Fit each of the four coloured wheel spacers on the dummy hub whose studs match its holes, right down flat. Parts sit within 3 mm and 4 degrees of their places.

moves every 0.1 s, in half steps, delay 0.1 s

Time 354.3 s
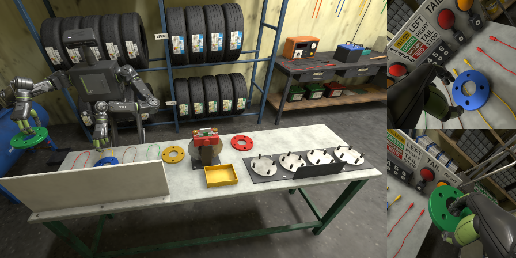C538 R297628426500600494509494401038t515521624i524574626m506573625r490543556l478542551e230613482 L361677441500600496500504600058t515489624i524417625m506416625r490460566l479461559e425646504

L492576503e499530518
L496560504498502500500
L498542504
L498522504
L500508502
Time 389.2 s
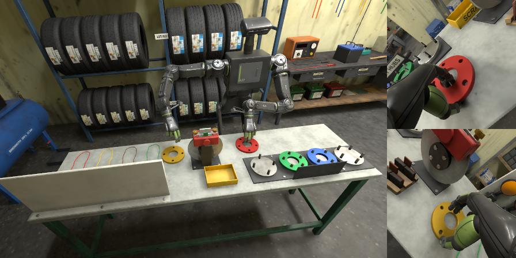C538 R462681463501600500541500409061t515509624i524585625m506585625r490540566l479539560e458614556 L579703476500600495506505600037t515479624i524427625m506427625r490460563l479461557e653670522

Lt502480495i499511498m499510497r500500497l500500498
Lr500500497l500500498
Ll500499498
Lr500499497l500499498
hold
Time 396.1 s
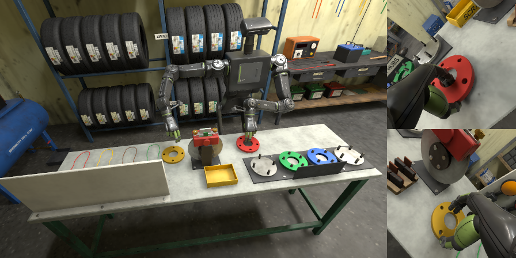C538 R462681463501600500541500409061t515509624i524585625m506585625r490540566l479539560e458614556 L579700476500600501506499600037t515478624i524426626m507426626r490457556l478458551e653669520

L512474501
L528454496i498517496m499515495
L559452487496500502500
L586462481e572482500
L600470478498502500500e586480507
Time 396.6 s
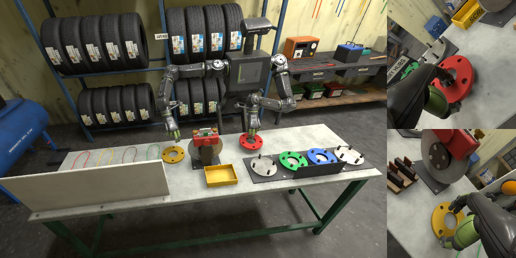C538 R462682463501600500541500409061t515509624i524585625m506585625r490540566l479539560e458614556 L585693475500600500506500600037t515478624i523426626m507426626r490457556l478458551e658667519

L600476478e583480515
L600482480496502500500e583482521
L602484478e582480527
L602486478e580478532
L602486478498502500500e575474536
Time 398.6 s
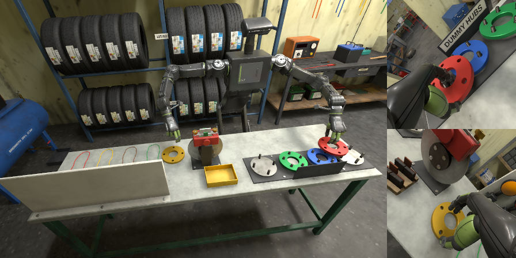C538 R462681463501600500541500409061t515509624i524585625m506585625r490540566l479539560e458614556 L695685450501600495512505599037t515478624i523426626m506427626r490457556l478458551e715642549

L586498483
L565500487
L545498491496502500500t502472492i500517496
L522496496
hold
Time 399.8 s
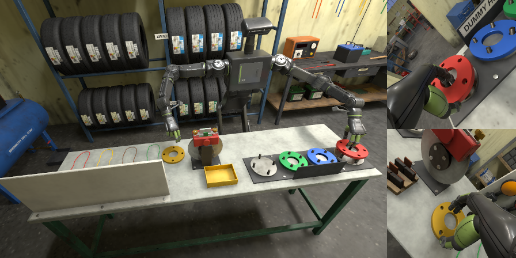C538 R462681463501600500541500409061t515509624i524585625m506585625r490540566l479539560e458614556 L716687445501600493514507599037t515478624i524427626m507427626r490457556l478458551e714641546

hold
hold
L501488492
L499482486496500498500
L497482488
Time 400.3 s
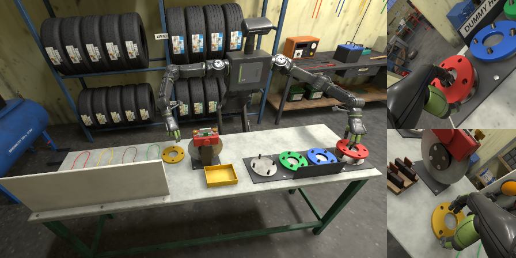C538 R463681463500600500541500409061t515509624i524585625m506585625r490540566l479539560e458614556 L716686444501600492514507599037t515478624i525427626m507427626r490457556l478458551e714641546

hold
hold
hold
L500502504496498502500t504472492e504498504
L500512502e502500504
L500514502
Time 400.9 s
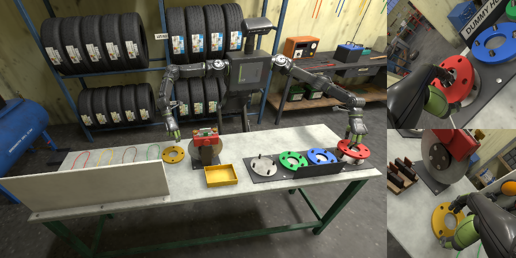C538 R463681463501600500541500409061t515509624i524585625m506585625r490540566l479539560e458614556 L716685443502600491514508599037t515478624i525427626m507427626r490457556l478458551e713641544

L498512502498498500500
L500512502
L500514502
L500518502
L500520502
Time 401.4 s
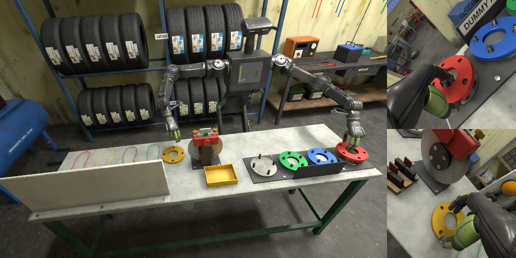C538 R462681463501600500541500409061t515509624i524585625m506585625r490540566l479539560e458614556 L716691443502600491512508599037t515479624i525427626m507427626r490457556l478458551e713642545

L500518502
L500512502
L500504502
hold
hold
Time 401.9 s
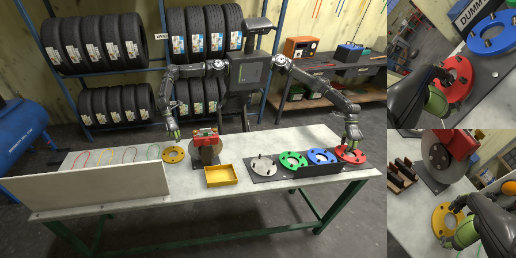C538 R462681463501600500541500409061t515509624i524585625m506585625r490540566l479539560e458614556 L716695442502600491512509599037t515479624i525427626m507427626r490457556l478458551e712644544

L500498502t502485497i499508498m499508498
Lt501500500i500500501m500501500
Lt500502500i500498500m500498500
Lt500504500i500496500m500496500
L502498502500500500500t500510500i500490499m500490499r500501502l500501501
Lt500512500i500489499m500489499r500503503l501502505
Lt500508500i499494500m500493500r500502506l500501504
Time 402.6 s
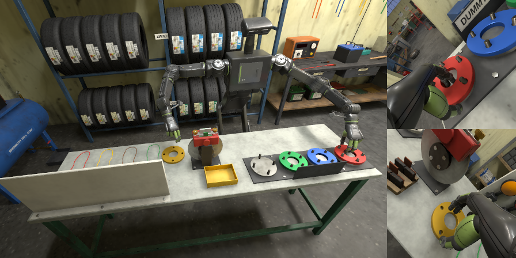C538 R462681463501600500541500409061t515509624i524585625m506585625r490540566l479539560e458614556 L716695442502600491512509599053t515487624i525419626m507419626r490458557l478459551e712644544

L500500502t500502500m499498500r500501504l501502504
Ll501501504
Li500501500r500500502l501501504
R494506500500502500500 L500486502m500501500r500500502
R480522494498508500500 L502466502r500500502
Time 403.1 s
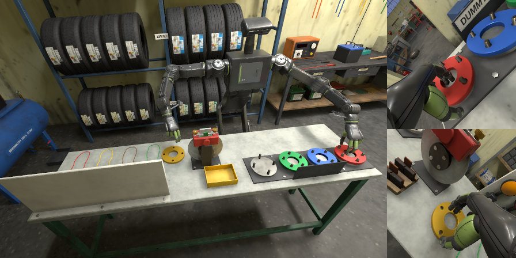C538 R462681463501600500541500409061t515509624i524585625m506585625r490540566l479539560e458614556 L716695442502600491512509599061t515491624i524415626m506415625r490460563l479461558e712644544

R469538490498512500500 L502446506r500500502l500500501
R467546487498514500500 L499440516502500500500r500500502
R471546490498514500500 L499440536504500502500r500500502
R480536494498510500500 L497446564506500502500
R490522499498506502500 L495454586506500502500
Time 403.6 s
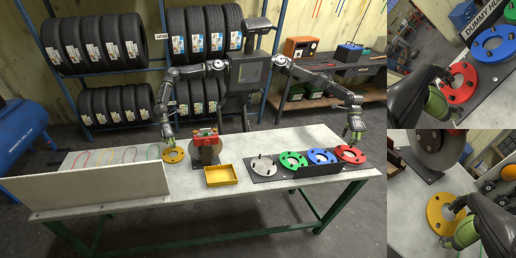C538 R455693460501600499531499405061t515509624i524585625m506585625r490540566l479539560e459617551 L715681448502600492512507599060t515491624i524416626m506416625r490460566l479461560e715639548

R498508502 L495462594506500502500
L495470594508500503500
R502498502500500500500 L493478588508500505500
L494486572
L496490554504500502500
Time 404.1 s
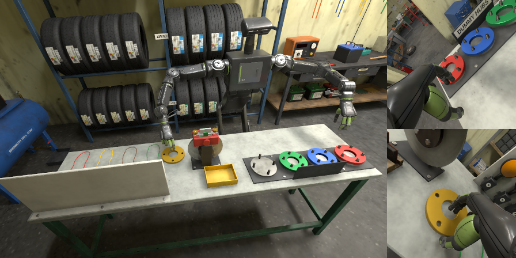C538 R454695460501600498529498404061t515509624i524585625m506585625r490540566l479539560e459618550 L713673471501600498512502599060t515491624i524416626m506416625r490460566l479461560e724627569

L497494534
L501498516
hold
hold
hold
hold
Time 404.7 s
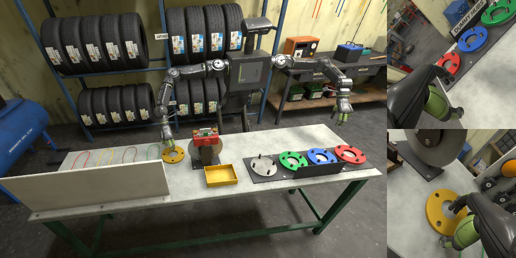C538 R454695460500600498529498404061t515509624i524585625m506585625r490540566l479539560e459618550 L712672477500600499513501599060t515491624i524416626m506416625r490460566l479461560e725620576

hold
L502498500
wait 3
R500512502
R500526500
R500530500
R500526500t500501500
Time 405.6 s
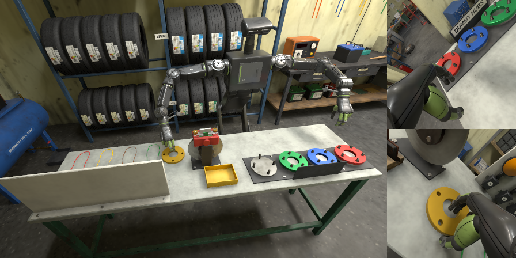C538 R454698460501600498529498404061t515509624i524585625m506585625r490540566l479539560e460619549 L712672477500600499513501599060t515491624i524416626m506416625r490460566l479461560e725621575

R500522502t500508500i500496500m500496500r500500499l500500499
R502516500t500503500i500497500m500497500r499500500l500499500
Rt500511499i500494500m500494499r500500499l500500499
R502506502t501522497i499490499m500490498r500500497l500500497
Rt500501500i500501500m500501500r500500501l501500500
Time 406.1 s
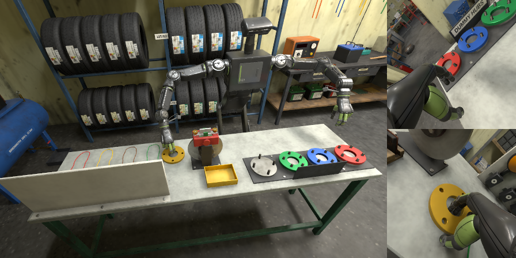C538 R454702459500600498529498404054t515512624i524581625m506581625r490540566l479539559e460621547 L712672477500600499513501599060t515491624i524416626m506416625r490460566l479461560e725621575

Rt500493501i500504500m500504501l500500501
Rt500489501i501505500r500500502
Rt500490501
Rt500502500i500495500m500495500
R500504504t500504500
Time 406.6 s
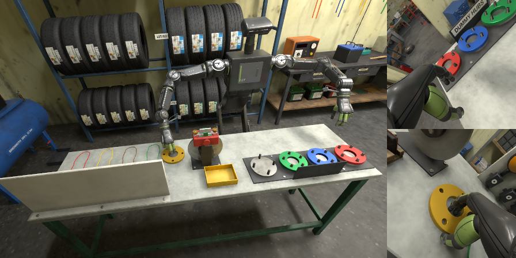C538 R454702459500600498529498404051t515515624i524582625m506581625r490540566l478539559e460621547 L712672477500600499513501599060t515491624i524416626m506416625r490460566l479461560e725621575

R500502504i500495500m500495500
Rt500504500i500495500m500495500
Rt500504500i500495500m500495500
Ri500501500m500499500
Ri500499500m500499500
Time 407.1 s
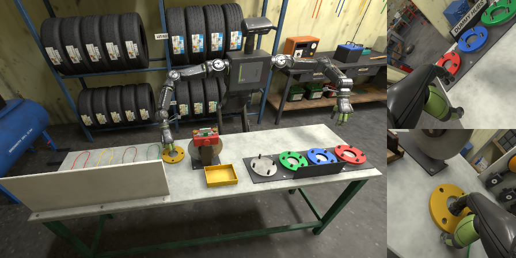C538 R454702459500600498529498404042t515517624i524575625m506574626r490540566l478539559e460621547 L712672477500600499513501599060t515491624i524416626m506416625r490460566l479461560e725621575

Rt501515498i499494499m500494498r500501498l501500498
Rt502525494i499487498m500488496r500500497
Rt502529492i499486497m499486495r500500497l501500497
Rr500500497
Rt502530491i498484496m499485495r500500497l501500498
Rr500500497l500500498
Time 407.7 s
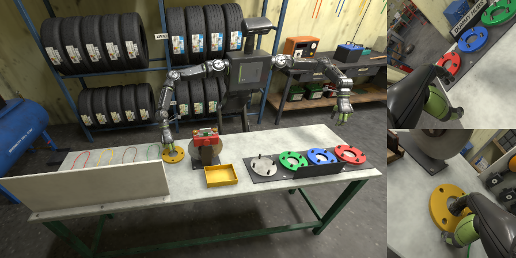C538 R454702459500600499529499404037t515521624i524573625m506572625r490540562l479539556e460621547 L712672477500600499513501599060t515491624i524416626m506416625r490460566l479461560e725621575

Rr500500497l500500498
R500500500
Rr500501497l500501498
hold
hold
R500478502r500501499l500501498
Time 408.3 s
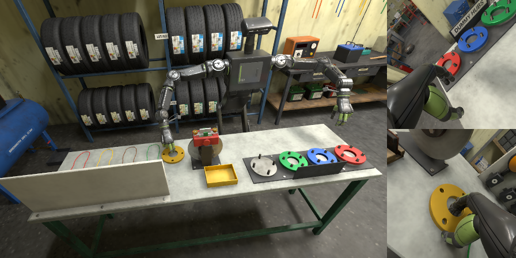C538 R454702459500600499529499404037t515521624i523573625m506572625r490541558l479540553e460621547 L712672477500600499513501599060t515491624i524416626m506416625r490460566l479461560e725621575

R500452504
R501424514
R502404530498498500500r499501499l500501500
R503396542
R505392542
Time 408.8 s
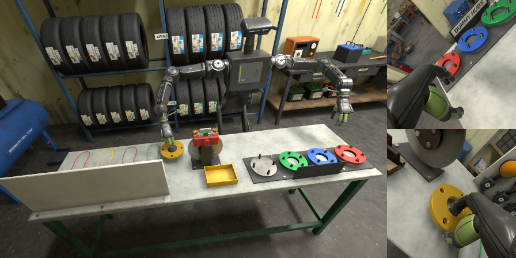C538 R454690463500600499530499404037t515521624i523574625m507572625r490542557l478541551e459615554 L712672477500600500513500599060t515491624i524416626m506416625r490460566l479461560e725621575

R509394541
R511394539496498498500e501472560
R517396537e504478556
R521394536e504482546 L502500502
R527396534
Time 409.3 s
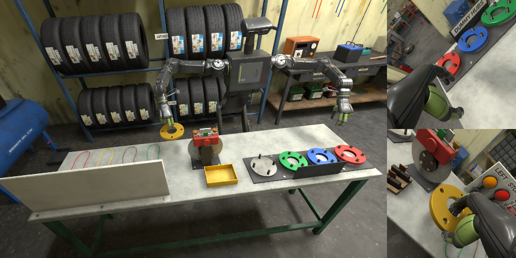C538 R456663473501600498530498405037t515521624i523574625m507572625r490542556l478542551e458606570 L712672477500600500513500599060t515491624i524416626m506416625r490460566l479461560e725621575

R534396531
R542400525498498500500
R549402520
R559408515
R567414509498498498500
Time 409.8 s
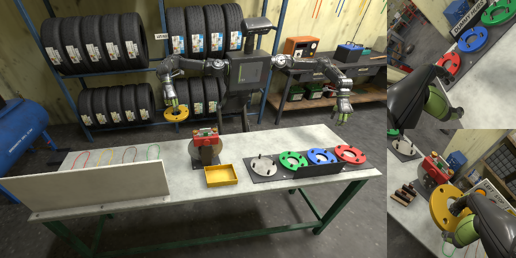C538 R465636481501600498531497405037t515521624i523574625m507572625r490542556l478542551e459602578 L712672477500600499513501599060t515491624i524416626m506416625r490460566l479461560e725621575

R578426500
R585434493
R593448485
R598458480
R600472474
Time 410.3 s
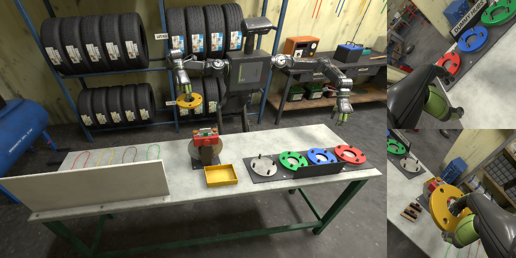C538 R487618481501600498532497405037t515521624i523574625m507572625r490542556l478542551e458604568 L712672477500600499513501599060t515491624i524416626m506416625r490460566l479461560e725621575

R599482468496498498500
R599496464
R597504462e533536388
R595514459
R593520459496498498500
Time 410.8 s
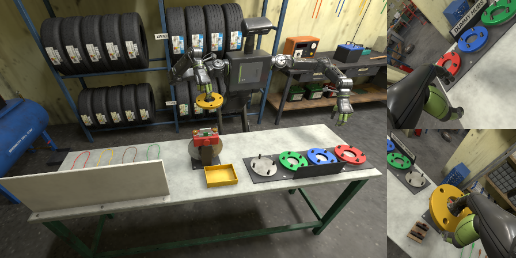C538 R514616471502600497533497406037t514521624i523574625m507572625r490542556l478542551e463617537 L712672477500600500513500599060t515491624i524416626m506416625r490460566l479461560e725621575

R591530459
R588536459
R584542456
R578544456
R576550458496498498500
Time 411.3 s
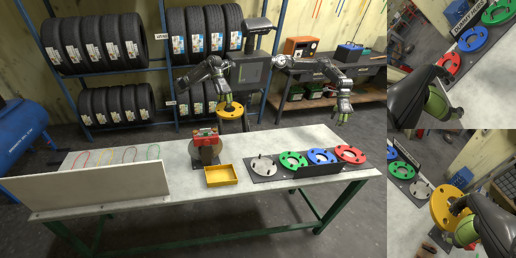C538 R538626459502600497534496406037t515521624i523574625m507572625r490542556l478542551e476623516 L712672477500600499513501599060t515491624i524416626m506416625r490460566l479461560e725621576

R574554458
R570558457
R566562457
R561566459496498498500
R559570459
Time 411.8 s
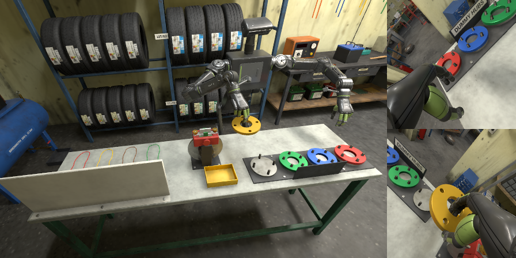C538 R559642447503600497535496406037t515521624i523574625m507572625r490542556l478542551e490632505 L712672477500600499513501599060t515491624i524416626m506416625r490460566l479461560e725620576

R553572458t504529491i500483496r500501499
R551576460
R547578462
R543580461496498498500
R537578465e539530495
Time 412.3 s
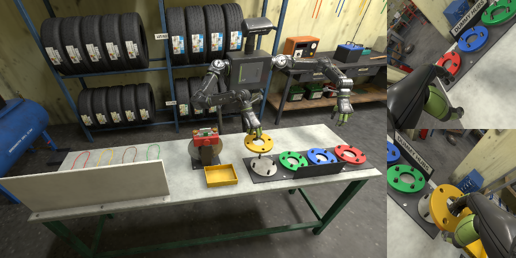C538 R574664435503600496536496407037t515521624i524574625m507572625r490543556l478542551e503642500 L712672477500600499513501599060t515491624i524416626m506416625r490460566l479461560e725620576

R533572468e536526497
R524558476e528520498
R515538483
R505516492
hold
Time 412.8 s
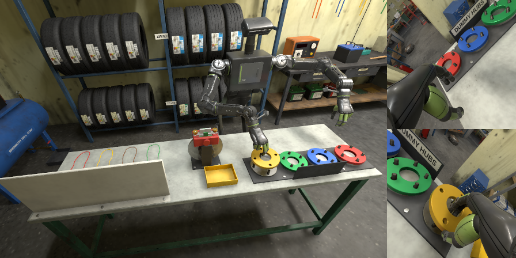C538 R583683427503600496537495407037t515521624i524574626m507572625r490543556l478542551e512648499 L712672477500600500513500599060t515491624i524416626m506416625r490460566l479461560e725620576

hold
hold
hold
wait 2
R496492502
R496492502496500498500
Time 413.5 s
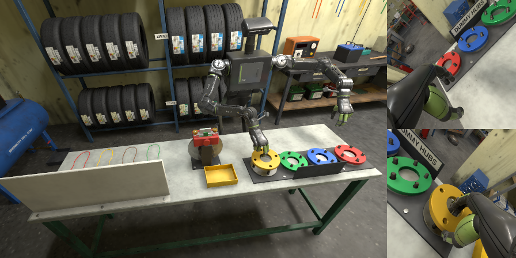C538 R583683427504600495537494407037t515521624i524574626m507572625r490543556l478542551e512649499 L712672477500600500513500599060t515491624i524416626m506416625r490460566l479461560e725620576

hold
hold
hold
R498500500496500502500
R500506500496500506500
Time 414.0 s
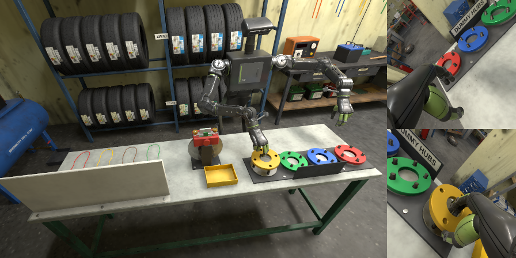C538 R583683427504600494537493407037t515521624i524574626m507572625r490543556l478542551e511649499 L712672477500600499513501599060t515491624i524416626m506416625r490460566l479461560e725620576

R500510502494500506500
R500508502494500506500
R500508502494500504500
R500508502
R498510502496500502500
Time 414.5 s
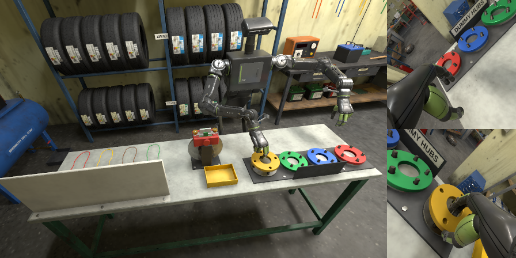C538 R583687426499600491537492407037t515521624i524574626m507572625r490543556l478542551e513650500 L712672477500600499513501599060t515491624i524416626m506416625r490460566l479461560e725620576

R498510502t504528492m498484495
R498512502
R498516502
R498518502
R498520502
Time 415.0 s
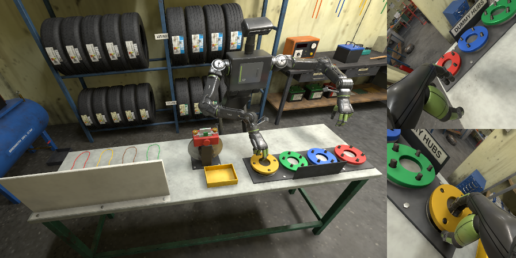C538 R583692426498599490537491408037t516521624i524574626m506572626r490543556l478542551e513652501 L712672477500600500513500599060t515491624i524416626m506416625r490460566l479461560e725620576

R498518502
R498512502
R498504502
hold
hold
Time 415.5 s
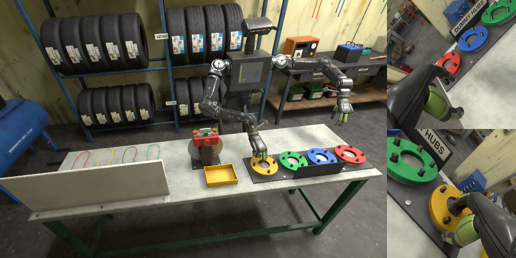C538 R583696426498599490537491408037t516521624i524574626m506572626r490543556l478542551e514654502 L712672477500600499513501599060t515491624i524416626m506416625r490460566l479461560e725620576

R498502502502502500500t502522494i499488497m499488496
R498498502t501508499i500496499m500496499
Rt500499500i500501500m500501500
R496498502498500498500t500497500i500503500m500503500
Rt500496500i500505500m500505500
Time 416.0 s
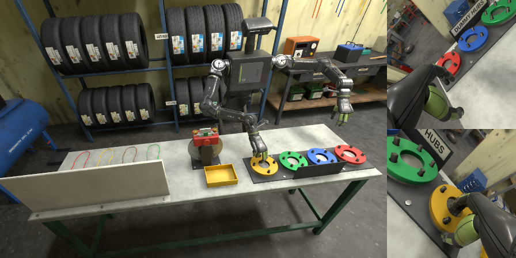C538 R583695426498600491537492407040t515519624i524575626m506573626r490543556l478542551e514654501 L712672477500600499513501599060t515491624i524416626m506416625r490460566l479461560e725620576

Rt500488500i500513500m500513499r500498504l501498503
Rt500490500i500508500r500499504l500499503
Rt500494500i500504500m500506500r500498507l501498505
R500494502i500499500l500499503
R500474502m500499500r500500503
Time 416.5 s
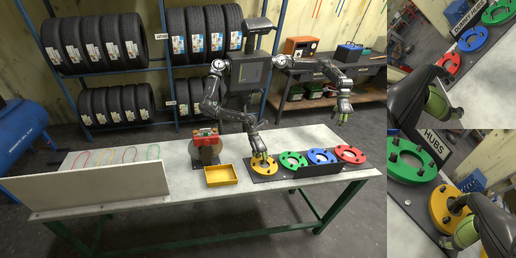C538 R583696426498600490536492407062t515508624i524585626m506586625r490541562l478540555e514654501 L712672477500600499513501599060t515491624i524416626m506416625r490460566l479461560e725620576

R498448504t500501500r500500502l500500502
R493432513502500500500r500500502
R486428529504500500500r500500502
R476426552506500498500r500500502l501500502e460470501
R468432574508498499500
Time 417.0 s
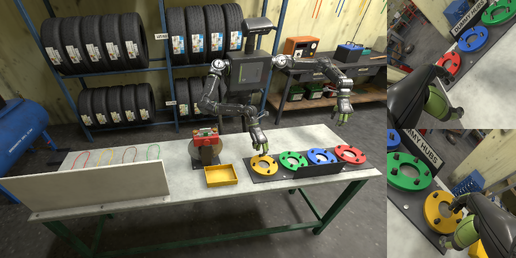C538 R581681431498600492536493407061t515509624i524585626m506585625r490541565l478540558e511650500 L713672477500600499513501599060t515491624i524416626m506416625r490460566l479461560e725620576

R465440582510500499500
R467452582510500499500
R473468566
R480482547506500498500
R488494525
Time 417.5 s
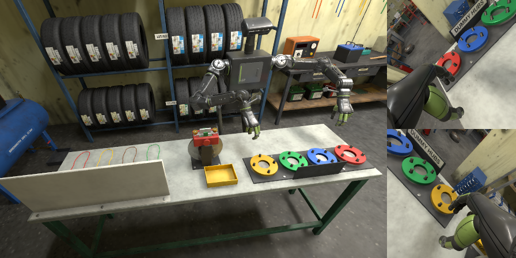C538 R574668450500600498537498407061t515509624i524585626m506585625r490541566l479539559e499645504 L712672477500600499513501599060t515491624i524416626m506416625r490460566l479461560e725620576

R495498510
hold
hold
hold
hold
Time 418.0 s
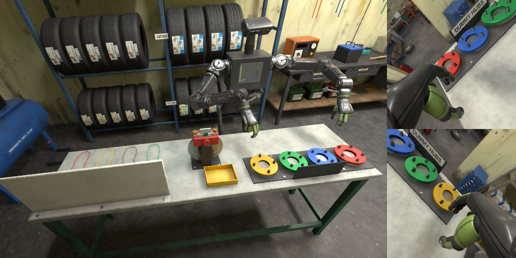C538 R573668452500600500537500407061t515509624i524585626m506585625r490541566l479539559e497645505 L712672477500600499513501599060t515491624i524416626m506416625r490460566l479461560e725620575

hold
hold
hold
hold
hold
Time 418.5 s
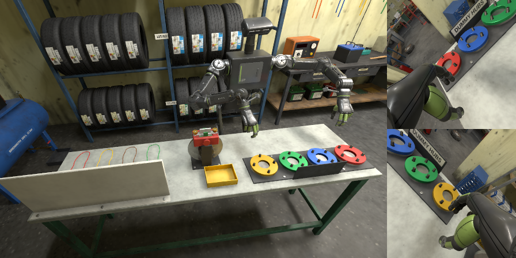C538 R573668452500600500537500407061t515509624i524585626m506585625r490541566l479539559e497645505 L712672477500600499513501599060t515491624i524416626m506416625r490460566l479461560e725620576

done
